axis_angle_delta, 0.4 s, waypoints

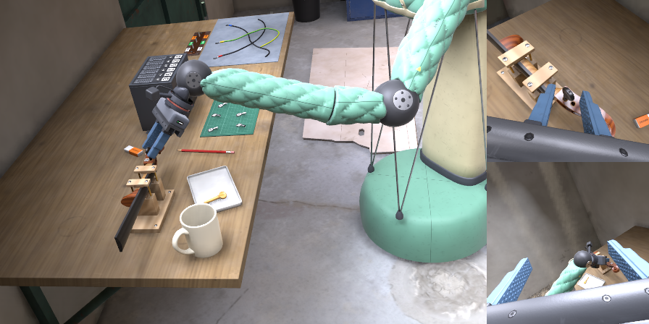R 681 -62 1302, 79 61 -7, 58 -78 -24, 110. L 1062 141 927, 72 -5 -69, -7 -100 0, 36. Camera 1303 1313 1643, -31 -76 -57, -87 47 -16

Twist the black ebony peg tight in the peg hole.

right position: 0.0 0.0 0.0; rotation: -0.69 -0.70 0.19 0.1
left position: 0.2 -0.2 0.4; rotation: -0.05 0.32 0.94 25.6
